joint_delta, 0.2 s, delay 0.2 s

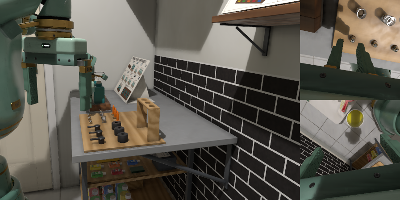R joints 57 61 -38 123 145 -150 44, 385 -314 257, -1 0 -100, -94 34 0, 110. L joints 81 81 -110 124 87 -74 -95, 314 374 67, 1 0 -100, 26 -97 0, 26. Torso joints 363. Base. Camera 536 -784 375, 6 97 -23, 100 -6 3

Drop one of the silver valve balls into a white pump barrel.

R498499501499498500499500 L511474454495461532525500
